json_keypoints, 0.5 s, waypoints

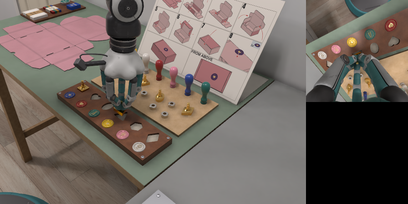R 503 -200 62, -11 -3 -99, 90 43 -11, 2, tips 0 -8 147, 8 -3 147, 5 8 147, -6 8 147, -9 -2 147. Camera 248 -753 527, 43 67 -61, 85 -53 1
{"arm": {"points": [516.0, -195.9, 180.8, 492.6, -204.4, 62.9, 512.7, -194.8, 60.4], "thumb": [0.0, -8.3, 147.0], "index": [8.4, -3.0, 147.4], "middle": [5.5, 7.8, 147.2], "ring": [-5.7, 7.9, 147.0], "little": [-8.7, -2.3, 146.8]}}

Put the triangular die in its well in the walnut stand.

{"arm": {"points": [514.5, -195.9, 168.4, 493.2, -202.7, 50.1, 511.3, -194.4, 48.0], "thumb": [0.0, 2.1, 141.1], "index": [-9.4, 3.0, 135.3], "middle": [-4.3, -7.0, 136.0], "ring": [3.8, -4.4, 137.6], "little": [4.8, 2.7, 138.1]}}
